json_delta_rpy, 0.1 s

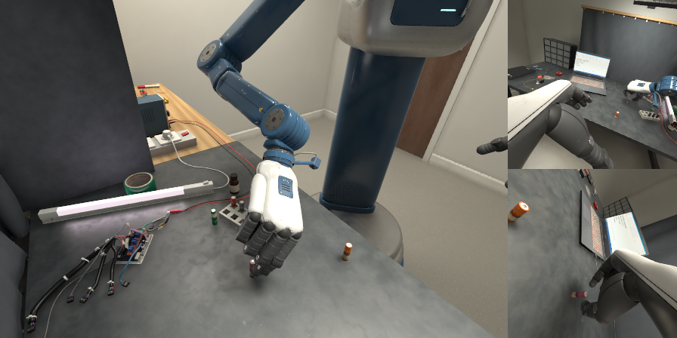R 712 -359 66, 27 -42 -87, 90 43 7, 21, tips 21 36 176, 22 95 178, 9 61 105, -14 57 94, -30 56 84. L 510 118 226, -8 -73 -68, -99 16 -5, 136, tips 21 15 175, 30 -148 177, 6 -149 178, -18 -150 173, -40 -147 146. Camera 1051 -296 515, -82 -16 -56, -20 98 1

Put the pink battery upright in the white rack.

{"right": {"position": {"x": 0.3, "y": 0.0, "z": -4.1}, "grip": 0.13, "thumb": {"thumb_x": 0.1, "thumb_y": 1.0, "thumb_z": 0.0}}}
